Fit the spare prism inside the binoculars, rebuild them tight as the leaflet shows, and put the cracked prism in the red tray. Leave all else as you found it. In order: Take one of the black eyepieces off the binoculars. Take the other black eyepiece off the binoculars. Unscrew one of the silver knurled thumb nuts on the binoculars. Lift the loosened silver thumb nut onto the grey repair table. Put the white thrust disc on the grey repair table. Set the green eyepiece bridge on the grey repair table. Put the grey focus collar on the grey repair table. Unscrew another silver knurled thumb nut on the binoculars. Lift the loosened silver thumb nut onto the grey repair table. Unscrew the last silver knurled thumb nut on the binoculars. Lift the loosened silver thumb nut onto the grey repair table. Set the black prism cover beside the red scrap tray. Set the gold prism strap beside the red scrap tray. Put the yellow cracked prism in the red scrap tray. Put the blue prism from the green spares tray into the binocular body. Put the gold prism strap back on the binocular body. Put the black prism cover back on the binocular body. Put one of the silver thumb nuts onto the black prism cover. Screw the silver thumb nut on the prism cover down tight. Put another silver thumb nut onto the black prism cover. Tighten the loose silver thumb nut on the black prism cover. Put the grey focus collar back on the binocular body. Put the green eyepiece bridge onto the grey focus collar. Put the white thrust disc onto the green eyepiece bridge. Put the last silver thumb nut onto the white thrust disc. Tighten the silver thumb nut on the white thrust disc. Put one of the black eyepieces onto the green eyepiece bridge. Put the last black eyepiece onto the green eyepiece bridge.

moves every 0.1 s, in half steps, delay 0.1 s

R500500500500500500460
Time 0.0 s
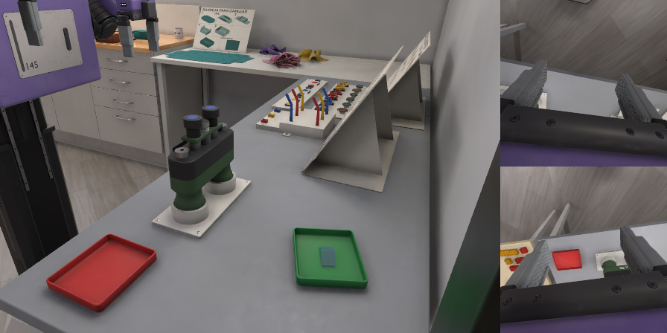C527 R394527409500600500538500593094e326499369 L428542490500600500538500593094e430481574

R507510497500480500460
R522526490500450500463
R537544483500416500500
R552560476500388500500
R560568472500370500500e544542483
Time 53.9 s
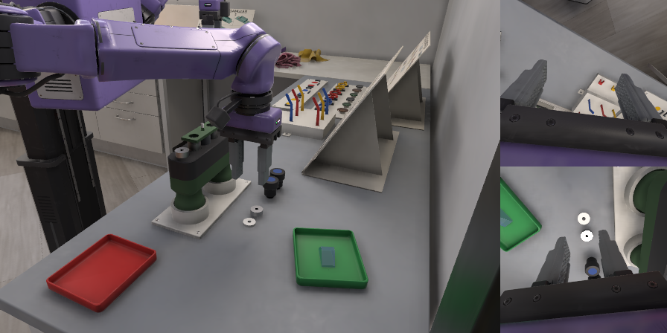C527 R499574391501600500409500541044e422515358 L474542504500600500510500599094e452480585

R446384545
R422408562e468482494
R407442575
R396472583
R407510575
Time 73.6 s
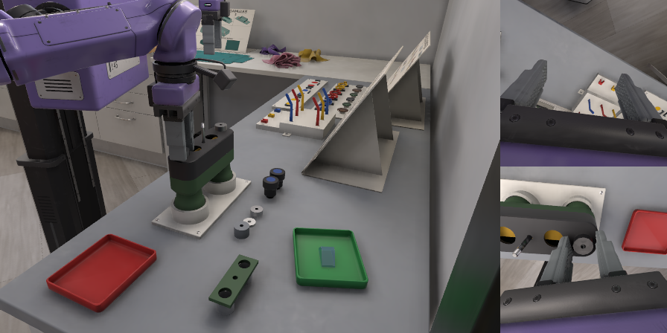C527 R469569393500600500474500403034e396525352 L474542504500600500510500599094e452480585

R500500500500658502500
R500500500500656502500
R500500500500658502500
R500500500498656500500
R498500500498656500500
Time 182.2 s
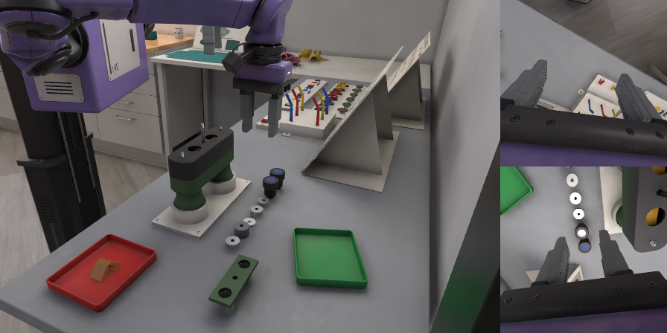C527 R506568407499600500409499541042e434505367 L474542504500600500510500599094e452481585

R506632499
R500630500
R498620498e516546499
R498600500e514542499
R498574498
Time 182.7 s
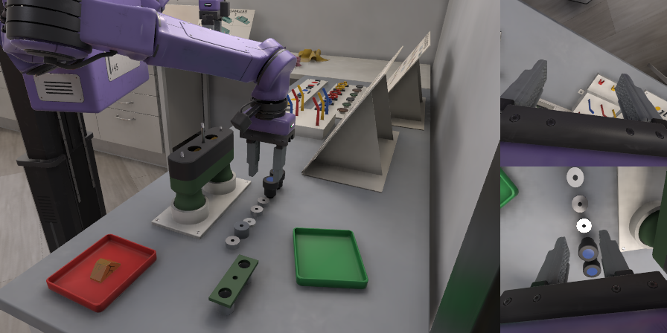C527 R507592407499600500409500541042e438513367 L474542504500600500510500599094e452481585

R498544500
hold
hold
hold
hold
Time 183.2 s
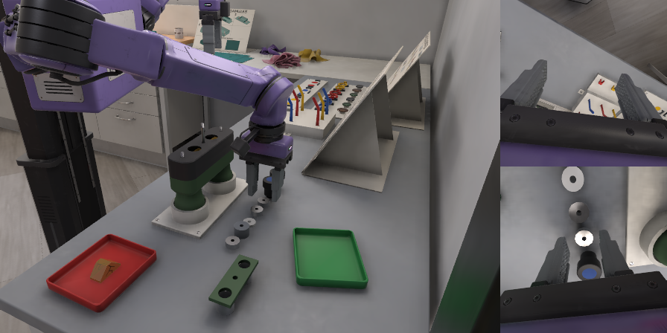C527 R507599407500600500409500541042e439516367 L474542504500600500510500599094e452481585

hold
R500512500
R500524500
R500530500
R500528500
R500520498
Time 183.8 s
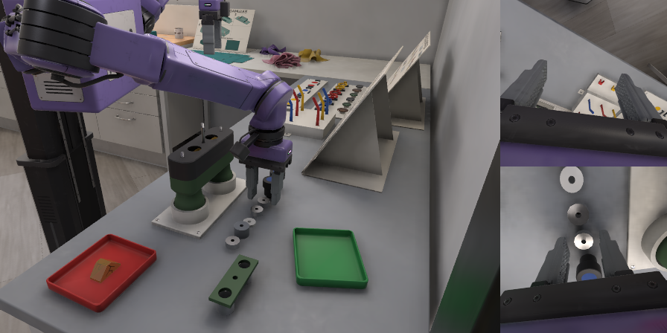C527 R507602407500600500409500541042e440516368 L474542504500600500510500599094e452481585

hold
hold
hold
hold
R500500500500500500478
hold
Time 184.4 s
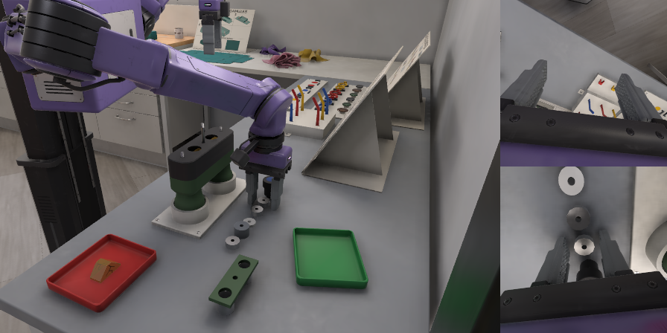C527 R507604407500600500409500541042e440517368 L474542504500600500510500599094e452481585

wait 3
R498498502500500500496
hold
hold
R500500500
hold
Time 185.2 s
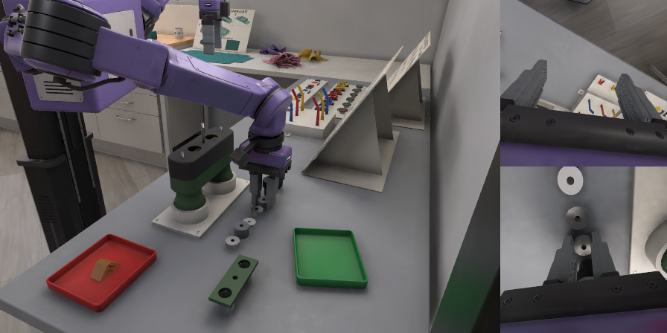C527 R507604407500600500409500541024e440517368 L474542504500600500510500599094e452481585

hold
R500476500
R500448500
R500410500
R500382500e476460492
R500368500500496500500e477458494
R498366500500484502500e477460496
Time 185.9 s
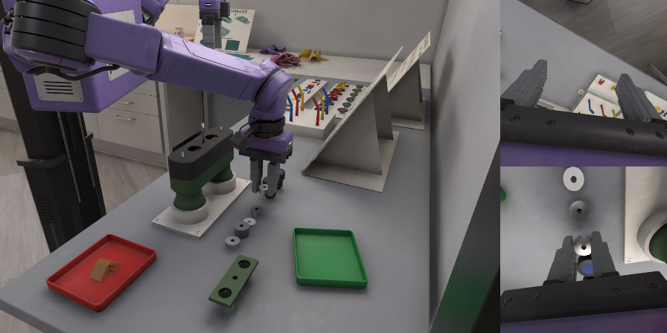C527 R507591407501600500409500541024e437511366 L474542504500600500510500599094e452481585

R496376503500448502500e481468498
R493388505500408502500e485478497
R484398513500376500500e485486495
R476406521500360500500e484492493
R461418530500354500500e484494493
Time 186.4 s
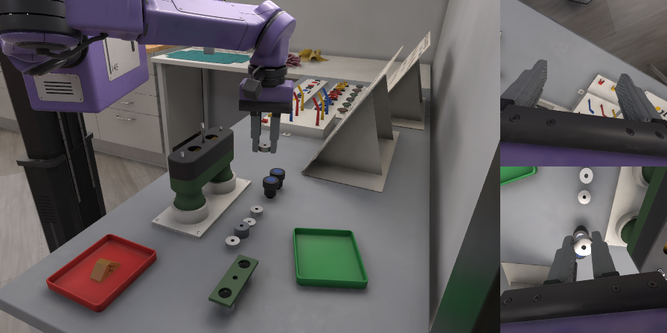C527 R506569408500600500400500496024e433507365 L474542504500600500510500599094e452481585

R451430540500352500500e484500491
R440446548500352500500e486506490
R433462554500352500500e486510489
R427476557498352500500e488516488
R426492559498352500500
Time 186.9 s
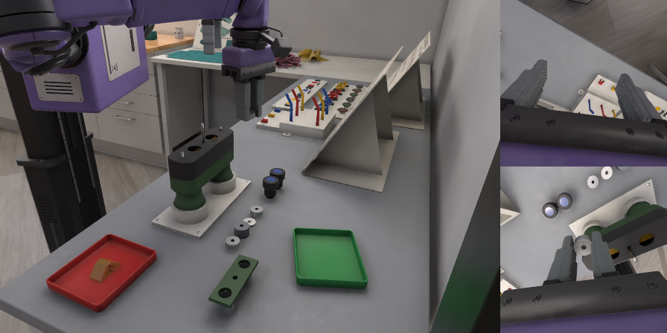C527 R496557416500600500447500415024e430508363 L474542504500600500510500599094e452481585

R431514556500352500500
R442534548500354502500
R459550532500370502500
R477554517500390502500
R489542508500426502500
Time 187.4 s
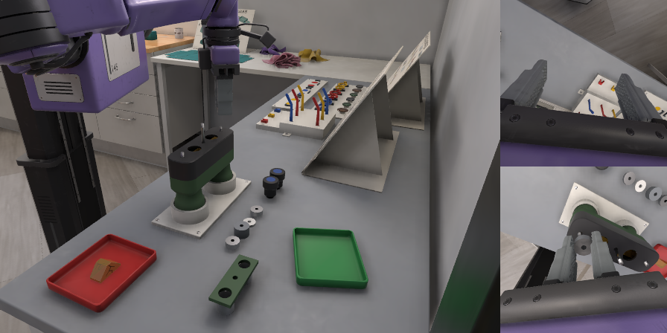C527 R485560425500600500529500404024e430512362 L474542504500600500510500599094e452481585

R496524503
hold
hold
hold
hold
